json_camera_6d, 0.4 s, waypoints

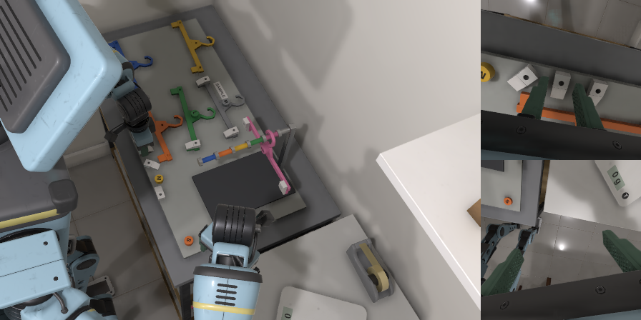R -29 220 1024, -9 51 86, 77 58 -27, 110. L -294 -39 1453, -7 51 86, -43 -79 43, 34. Base. Camera 2072, 8 -51 -86
{"right": {"position": [-0.029, 0.220, 1.024], "rotation": [0.636, -0.636, 0.438, 0.767, 0.583, -0.267], "gripper": 0.110}, "left": {"position": [-0.294, -0.039, 1.453], "rotation": [-0.898, 0.341, -0.276, -0.433, -0.791, 0.433], "gripper": 0.034}, "base": [0.000, 0.000, 0.000]}

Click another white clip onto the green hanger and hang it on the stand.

{"right": {"position": [-0.029, 0.220, 1.024], "rotation": [0.636, -0.636, 0.438, 0.767, 0.583, -0.267], "gripper": 0.110}, "left": {"position": [-0.296, -0.030, 1.468], "rotation": [-0.898, 0.343, -0.275, -0.434, -0.790, 0.433], "gripper": 0.034}, "base": [0.000, 0.000, 0.000]}
